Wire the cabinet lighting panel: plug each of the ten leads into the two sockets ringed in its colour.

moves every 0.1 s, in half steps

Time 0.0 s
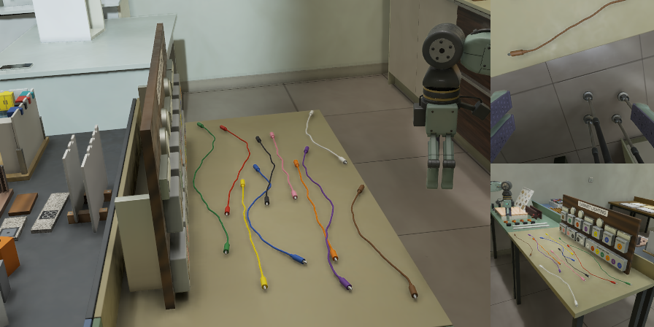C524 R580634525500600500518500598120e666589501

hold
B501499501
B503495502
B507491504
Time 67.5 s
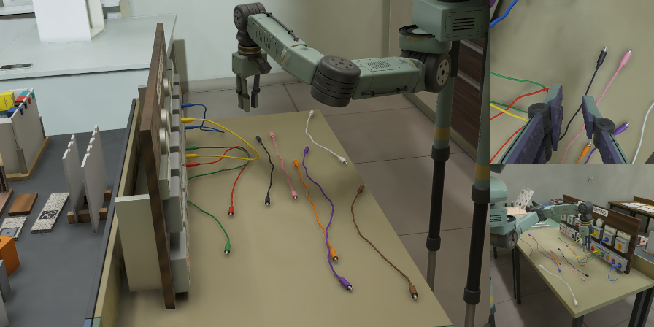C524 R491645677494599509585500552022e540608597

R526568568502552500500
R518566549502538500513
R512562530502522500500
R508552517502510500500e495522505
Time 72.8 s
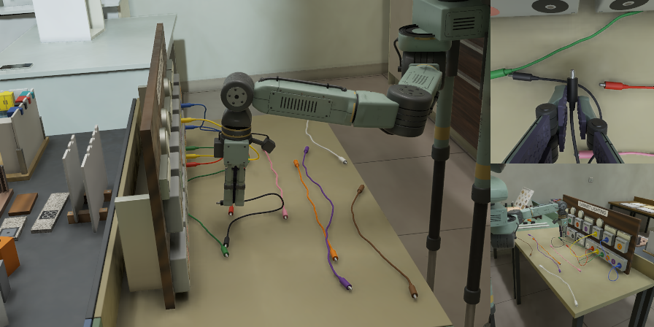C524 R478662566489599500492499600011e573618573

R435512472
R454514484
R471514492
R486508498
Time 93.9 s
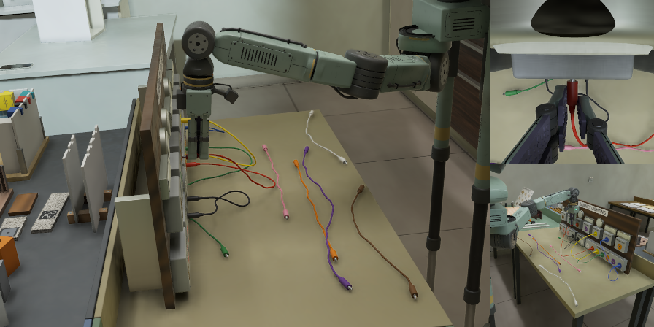C524 R462635574490599499489500599011e554601586

R490500499
R490500501500500502500
R488500501
R488500499
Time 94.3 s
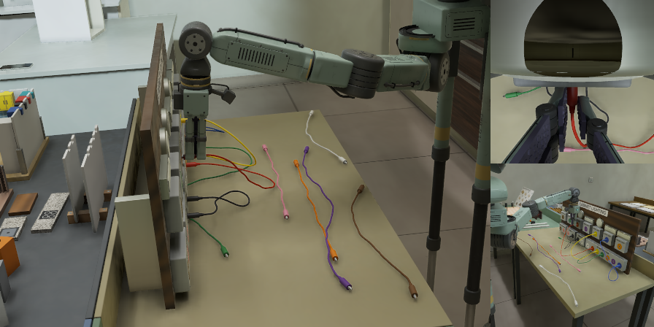C524 R461635574490599499489500599011e553601587

R486500498
R486500500500500504500
R490500501
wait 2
R494500499500500502500
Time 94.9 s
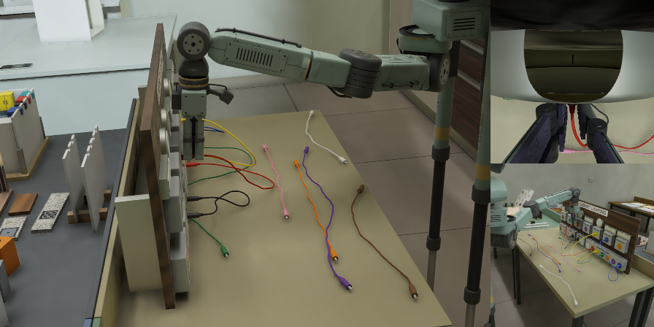C524 R460635574490599499489500599011e551601588

R496500500
R500500500
R502500500500500500500
hold
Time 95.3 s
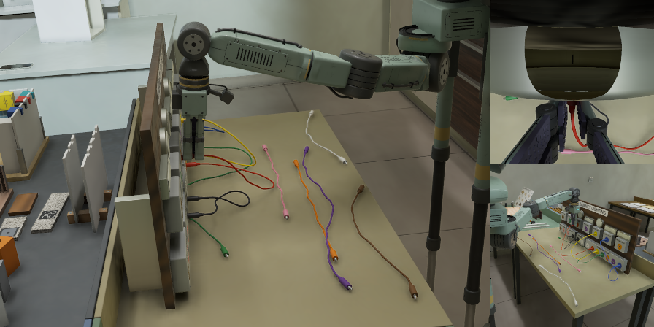C524 R460635574489599499489500599011e552601588

hold
R502500500500500500511
hold
hold
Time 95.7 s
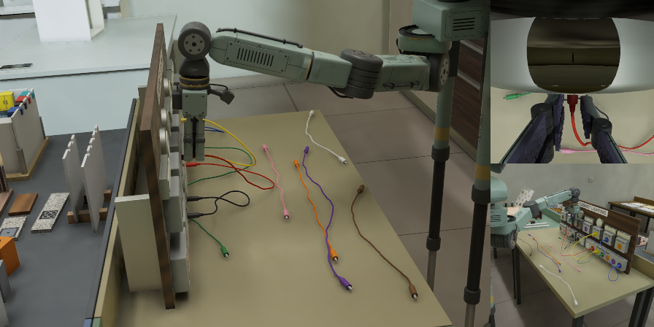C524 R460635574489599499489500599022e552601588

hold
R500498500
R504482502
R509466505
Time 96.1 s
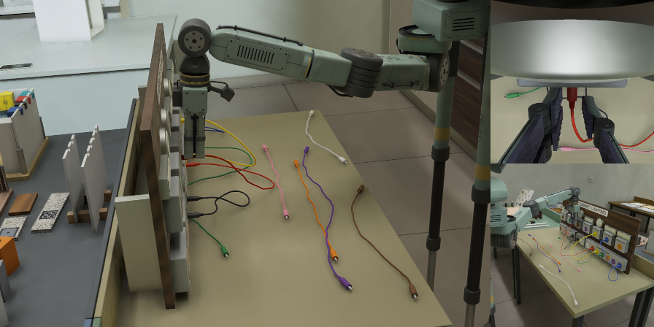C524 R461633574489599499489500599022e552600588

R520456519500502500500
R530456536500506500500e528474487
R541466561500516500500
R550484587500524498500
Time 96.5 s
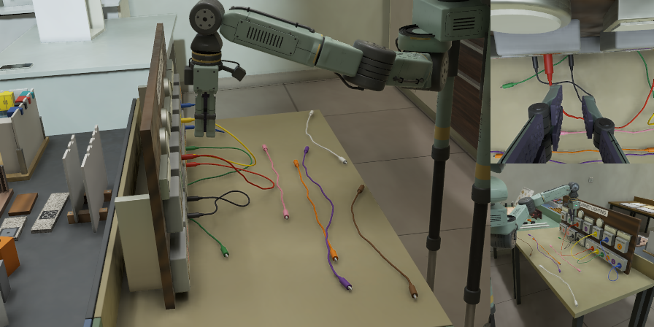C524 R468624585489599499497501600022e558596585

R554498601500532498500
R555506610502538500500e541494479
R555512612502542500500e538484485
R554516614502542498500e521494491
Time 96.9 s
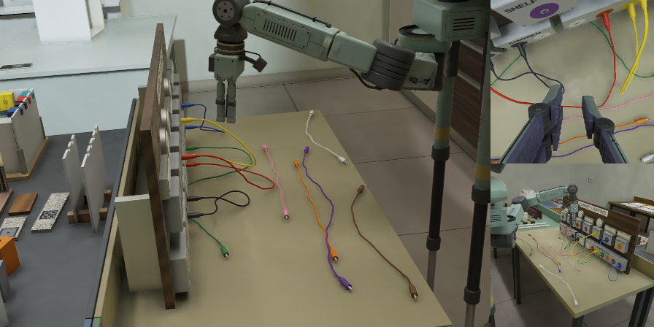C524 R480626609489599501526502597022e567595580

R552518615502544498500e507506495
R550520615502544498500e496512498
R550520613502542498500e486514502
R552520615502542498500e479514505
